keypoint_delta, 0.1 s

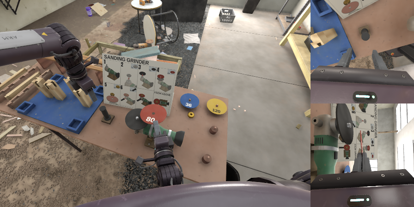R 3 517 279, -20 14 97, -3 -99 14, 1. L -301 496 419, 0 100 0, 74 0 -67, 52. Base. Camera 723, 0 80 60, 100 0 0

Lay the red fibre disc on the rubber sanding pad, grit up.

R451490498500493501500502499 L500500500 B500500500
